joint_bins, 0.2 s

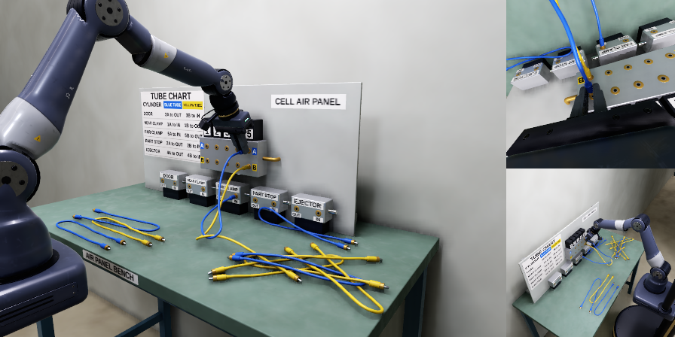R joints 4 40 67 4 44 -8, 690 -31 229, 48 2 -88, -4 100 0, 12. Torso joints 548. Base. Camera -146 -756 390, 76 62 -20, 63 -77 -1

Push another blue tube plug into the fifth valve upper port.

128 133 120 128 131 129 0 128 128 128 128
